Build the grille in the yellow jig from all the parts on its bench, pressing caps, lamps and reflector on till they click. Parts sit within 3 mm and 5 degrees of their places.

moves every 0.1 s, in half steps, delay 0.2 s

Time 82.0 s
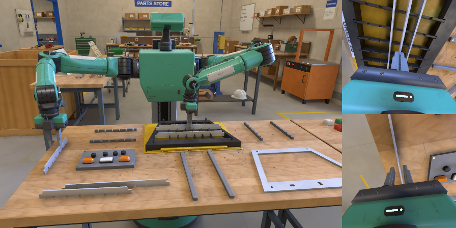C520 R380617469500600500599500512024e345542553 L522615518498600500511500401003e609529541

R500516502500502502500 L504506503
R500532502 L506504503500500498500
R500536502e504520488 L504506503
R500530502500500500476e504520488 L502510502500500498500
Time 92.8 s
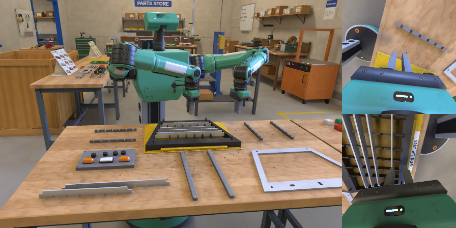C520 R524607545500600500465500594024e449528498 L591609554500600500536500407016e638539632

R445502403500506500500
R447502404498506499500e416508493
R449502405498504499500e421506497
R446500406500504500500
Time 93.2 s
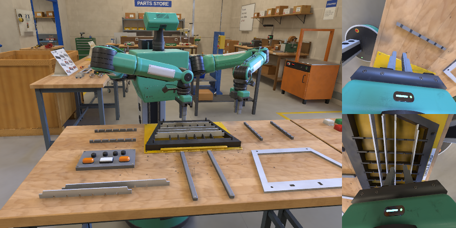C520 R513608525500600500468500595024e429531493 L591609553500600500536500407016e638539633

R446500406500506500500
R445502403
R445504403497504501500
R445502403497506501500
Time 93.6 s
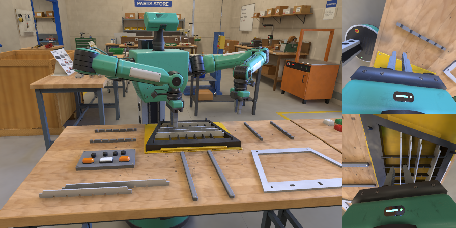C520 R502609504500600500472500596024e412533493 L591609553500600500536500407016e638540633

R447500404500506500500e458510506
R447500404500506500500e465508507
R449502405e472510505
R447502404498504499500
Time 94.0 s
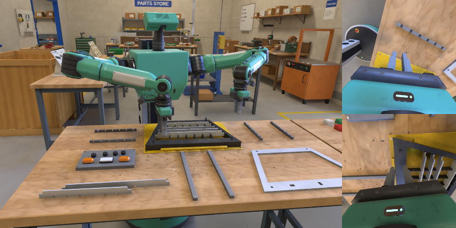C520 R490610482500600500475500597024e400536495 L591609553500600500536500407016e638540633

R447502404498506499500
R448502407499506502500
R448502407499504502500
R449500405498504499500
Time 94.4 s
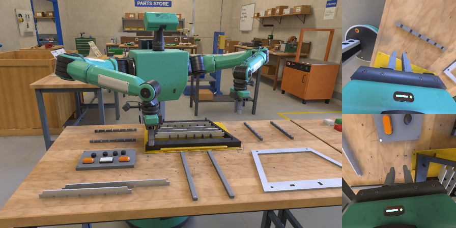C520 R479610461500600500479500598024e394539496 L591609553500600500536500407016e638540633

R448500407498506499500
R446502406498506499500e518510493
R449502405498504499500
R452504408497504501500
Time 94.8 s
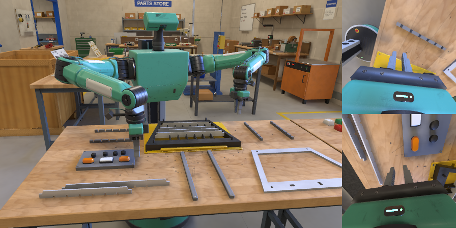C520 R467611440500600500483500599024e394542495 L591609553500600500536500407016e638540633

R457510421499504502500
R471520446
R487530475498502499500
R495520491
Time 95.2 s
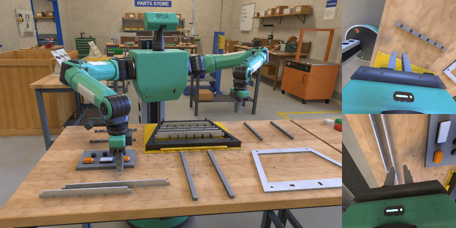C520 R456613420500600500486499599024e400546493 L591609553500600500536500407016e638540633

hold
R501498503
hold
hold
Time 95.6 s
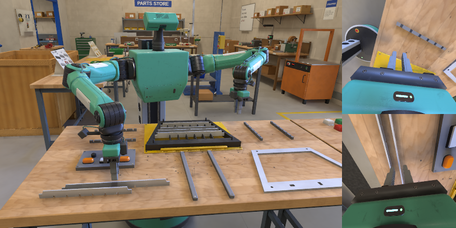C520 R454617416500600500487500599024e402548492 L590609553500600500536500407016e638540633

hold
R500498504
hold
hold
R499498502
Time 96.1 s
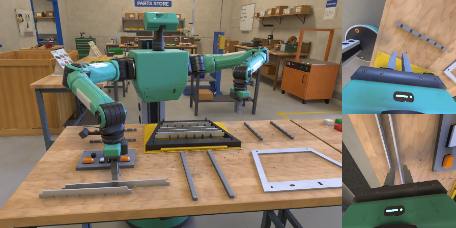C520 R455617416500600500487500599024e402548492 L591609553500600500536500407016e638540633

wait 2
R499516502
R499534502500502500500
R499538502
R499530502
R498516504
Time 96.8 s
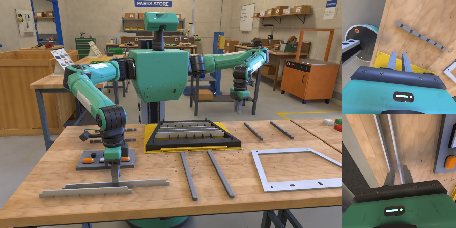C520 R455622416500600500488500599024e403551492 L591609553500600500536500407016e638540633

hold
hold
R497498501500500500476
hold
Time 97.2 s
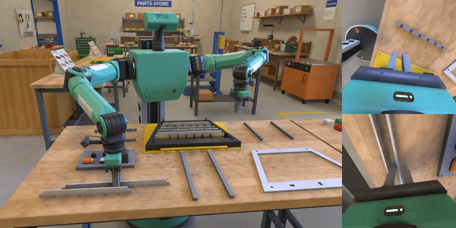C520 R455625416500600500488500599024e403552492 L591609553500600500536500407016e638540633

hold
hold
hold
hold
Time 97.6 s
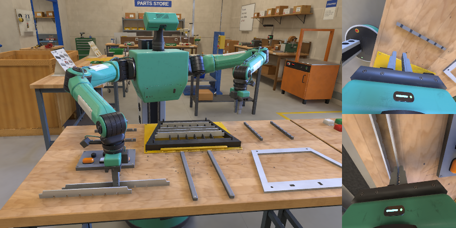C520 R454625416500600500488500599003e403552492 L591609553500600500536500407016e638540633

R499474502
R500448504
R509428515
R520426530
R539444551e496462505
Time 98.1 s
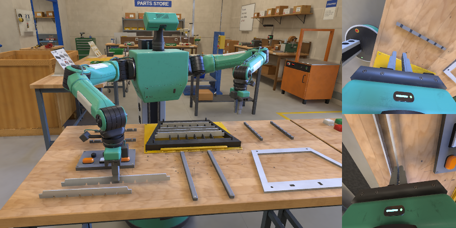C520 R455618417500600500488500599003e402550492 L591609553500600500536500407016e638540633

R554474573
R564490586
R566496586
R566498584502500501500
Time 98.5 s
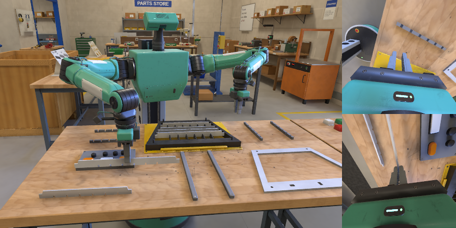C520 R467609432499600499488501599003e399541494 L591609553500600500536500407016e638540633

R567498587
R567498589500500500500
R564498586
R566498586e536484496
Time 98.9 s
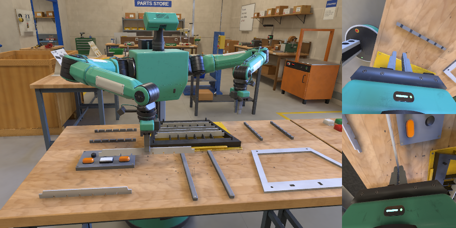C520 R480609448499600500488500599003e401540494 L591609553500600500536500407016e638539633

R566498586
R564498586
R565500588
R564498586500500500500
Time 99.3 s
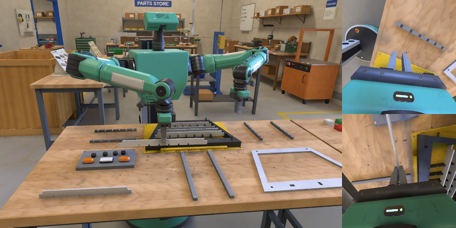C520 R496609469499600499488500599003e409536493 L591609553500600500536500407016e638540633

R564498586
R566498586
R564500586502500501500e571490502
R561502582
